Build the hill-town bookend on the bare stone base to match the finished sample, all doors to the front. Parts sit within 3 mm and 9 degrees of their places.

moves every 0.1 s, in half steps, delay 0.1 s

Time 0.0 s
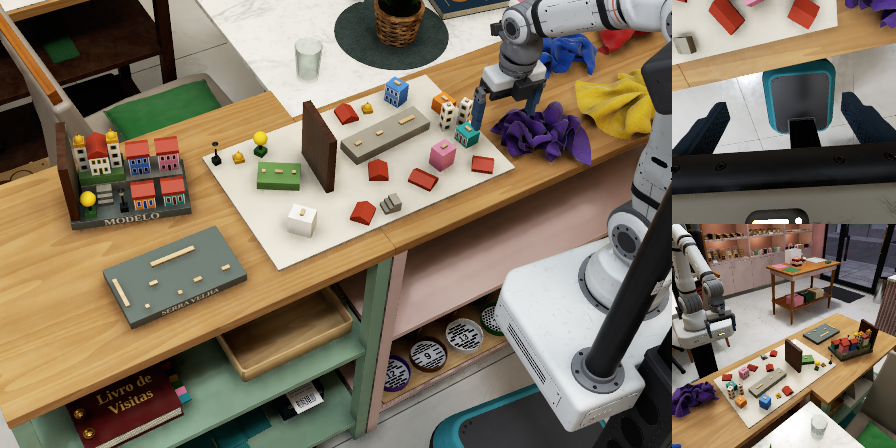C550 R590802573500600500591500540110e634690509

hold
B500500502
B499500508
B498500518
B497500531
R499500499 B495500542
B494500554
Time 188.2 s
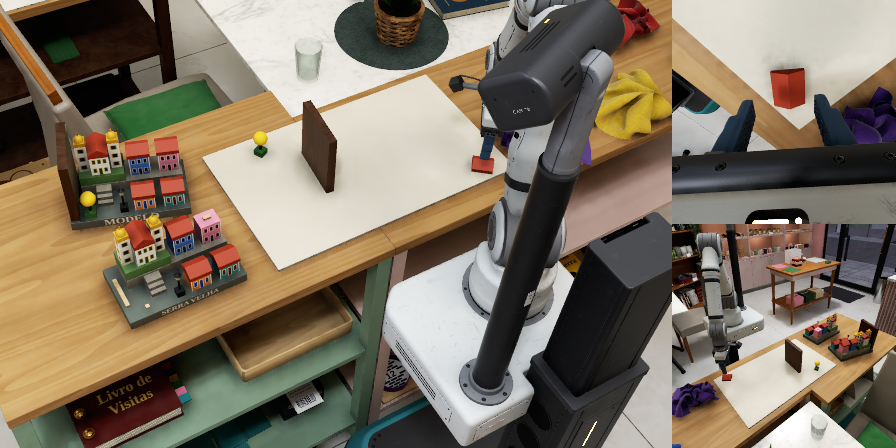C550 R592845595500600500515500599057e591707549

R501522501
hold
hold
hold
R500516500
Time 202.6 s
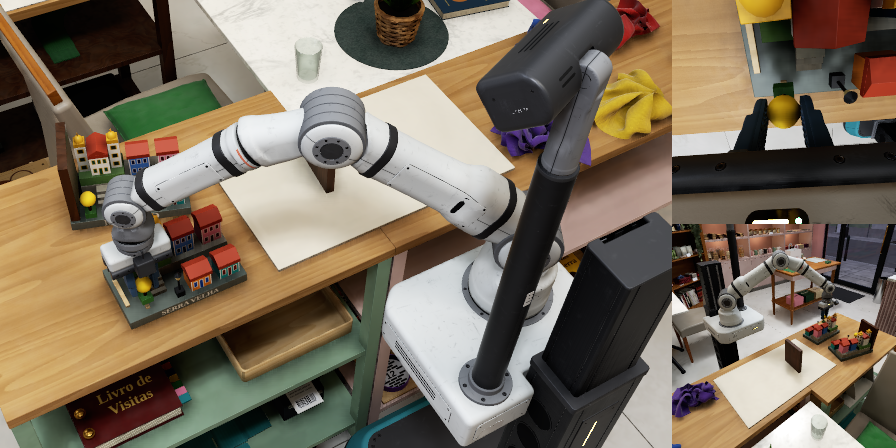C550 R424840491500600499586500551030e505734491

hold
R500500500
hold
hold
hold
R501508501
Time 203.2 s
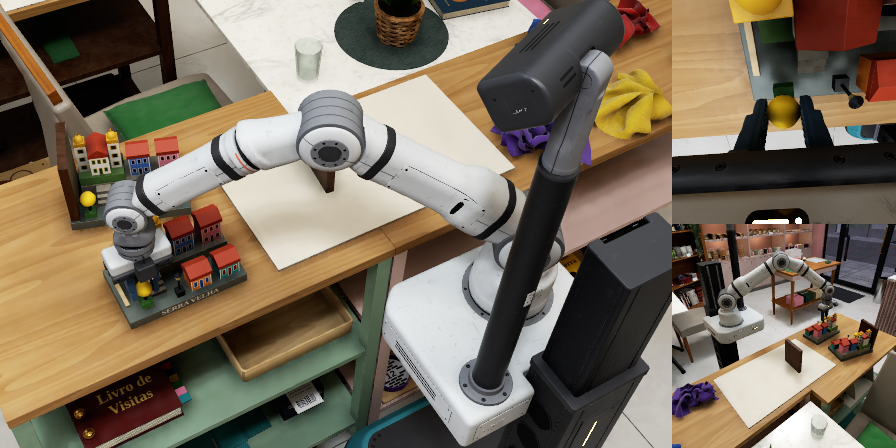C550 R424841491500600499586501551030e504735491

R501516501501500501500
R501516501
R500512500
R500510500
R500508500
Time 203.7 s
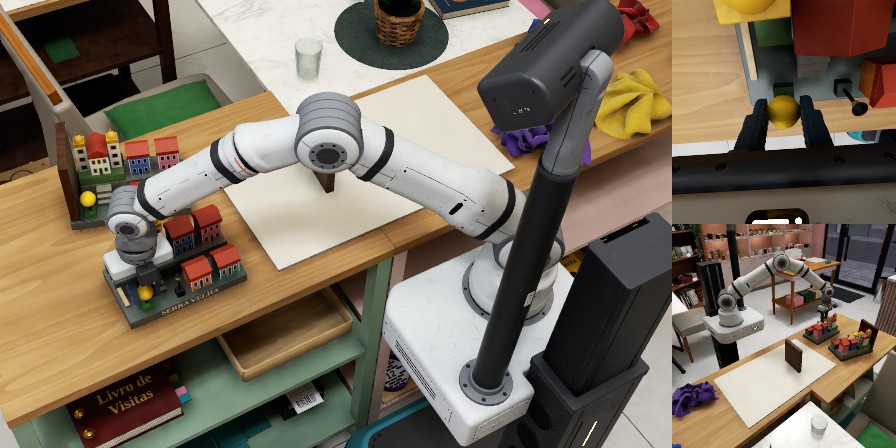C550 R424845491499600500586501551030e504736491

R500504500
hold
hold
R500502500500500500511
hold
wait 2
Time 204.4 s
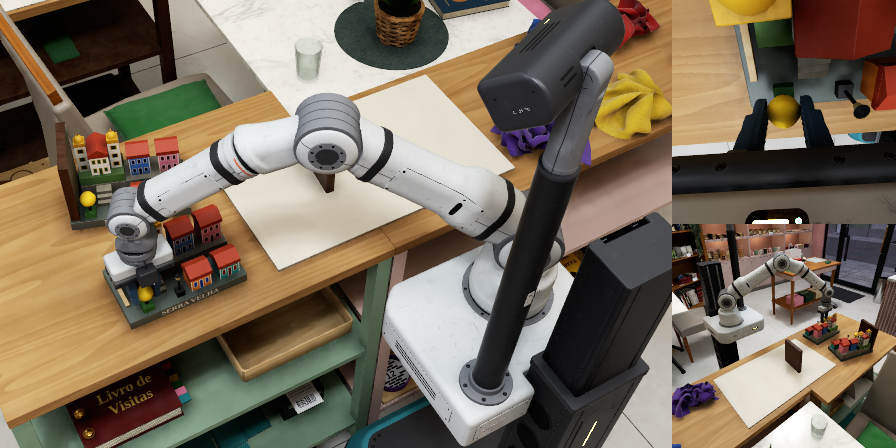C550 R424845491499600500586501551039e503737491

hold
hold
R500488500
R500466500
R506444506
R513430516
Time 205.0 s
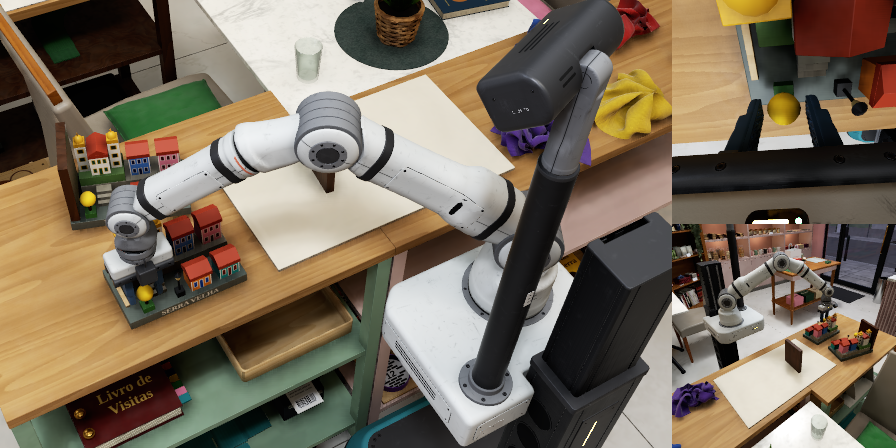C550 R424841492499600500586501551041e506733491

R528430534
R547438557500502500500
R563450576
R568460581500502497500
R570468583500502497500
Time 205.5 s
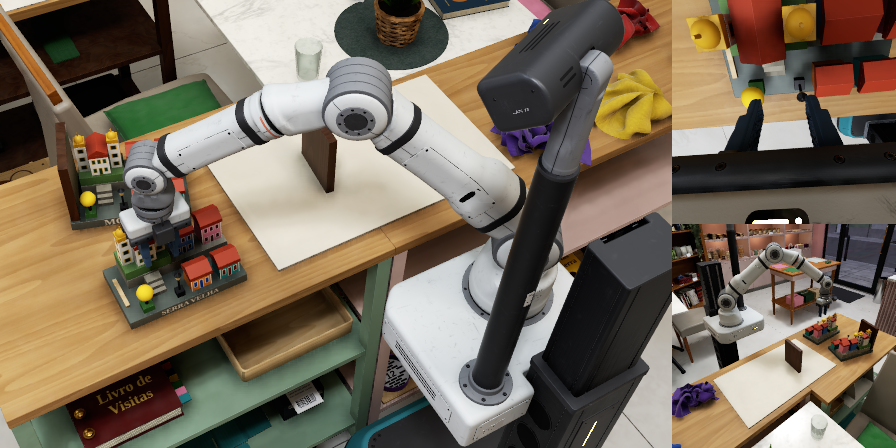C550 R435825505498600500586501550041e518719499

R570474586
R571478587500504500500
R571482587
R571484587501502499500
R571486587501502499500
